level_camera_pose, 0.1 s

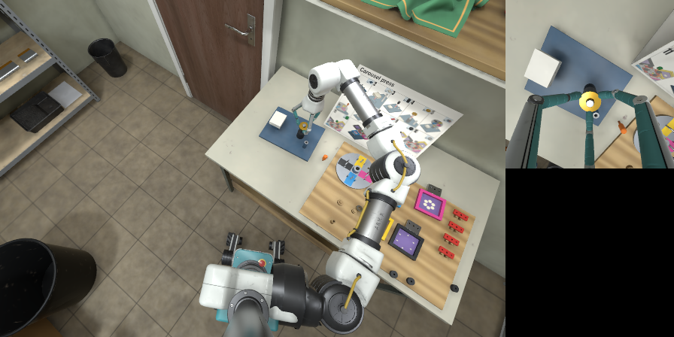R 226 854 531, 0 100 0, 86 0 -51, 37, tips 0 -25 199, 22 13 198, -22 12 199. Base. Camera 958, 0 93 36, 100 0 0
R556713383500600500586500449037t500500500i500500500m500500500 B500500500

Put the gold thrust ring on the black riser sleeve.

R556721383500600500586500449023t500507498i490494497m510495497
